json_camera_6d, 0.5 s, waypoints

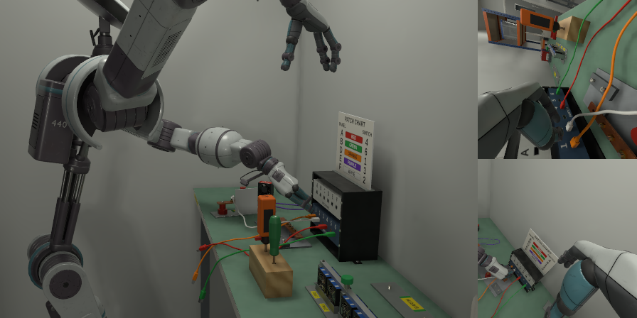R 182 -249 1341, -2 98 19, 86 -8 50, 119, tips 21 -14 152, 30 130 154, 6 130 155. L 227 158 1678, 72 65 26, -22 -14 96, 2, tips 20 -43 151, 24 -75 153, 9 -56 78. Base. Camera 1470, 2 -98 -19
{"right": {"position": [0.182, -0.249, 1.341], "rotation": [-0.505, -0.175, 0.845, 0.863, -0.083, 0.499], "gripper": 0.119, "thumb": [0.021, -0.014, 0.152], "index": [0.030, 0.130, 0.154], "middle": [0.006, 0.130, 0.155]}, "left": {"position": [0.227, 0.158, 1.678], "rotation": [-0.659, 0.751, -0.044, -0.225, -0.141, 0.964], "gripper": 0.002, "thumb": [0.020, -0.043, 0.151], "index": [0.024, -0.075, 0.153], "middle": [0.009, -0.056, 0.078]}, "base": [0.000, 0.000, 0.000]}

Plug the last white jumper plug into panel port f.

{"right": {"position": [0.182, -0.249, 1.342], "rotation": [-0.505, -0.173, 0.846, 0.863, -0.086, 0.497], "gripper": 0.119, "thumb": [0.021, -0.014, 0.152], "index": [0.030, 0.130, 0.154], "middle": [0.006, 0.130, 0.155]}, "left": {"position": [0.178, 0.098, 1.717], "rotation": [-0.585, 0.753, -0.301, -0.502, -0.045, 0.863], "gripper": 0.007, "thumb": [0.021, -0.039, 0.153], "index": [0.024, -0.077, 0.155], "middle": [0.009, -0.055, 0.088]}, "base": [0.000, 0.000, 0.000]}
